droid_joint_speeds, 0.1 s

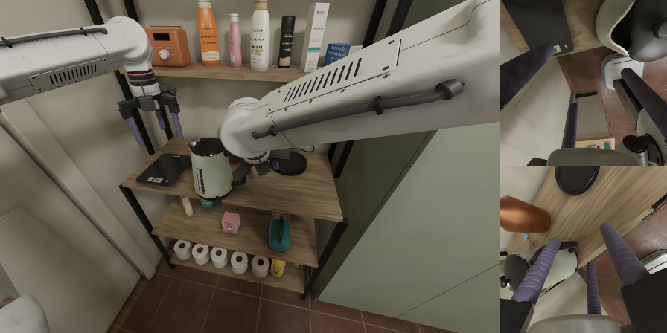R joints 158 1 52 108 -48 -60 102, 567 71 1042, 61 -4 -79, -2 -100 3, 73. L joints 152 49 39 84 -14 -119 60, 588 401 1099, 0 0 -100, 0 -100 0, 116. Torso joints 604. Camera 139 19 1375, 77 16 -62, 20 -98 0

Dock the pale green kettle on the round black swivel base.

[-0.12, -0.53, 0.10, -0.02, -0.89, -0.01, 1.09, 0.41, 0.00, 0.01, 0.00, 0.03, -0.02, 0.02, 0.01, 0.00, 0.011]
